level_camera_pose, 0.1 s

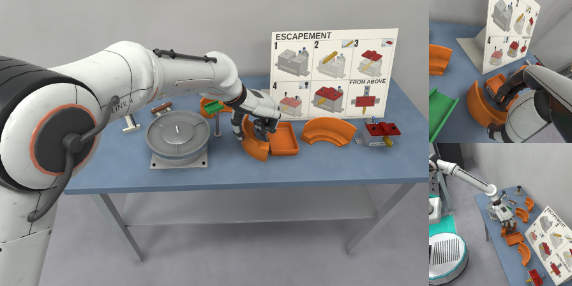R 106 598 585, 0 100 -1, 90 0 44, 50, tips 21 31 177, 34 102 178, 9 102 178, -14 57 94, -30 55 85. Base. Camera 1538, -1 74 67, 100 1 0
R527649396500600499590500544050t500500500i500500500m500500500r500500500l500500500 B500500500

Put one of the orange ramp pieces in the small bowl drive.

R526653396500600499590500544050
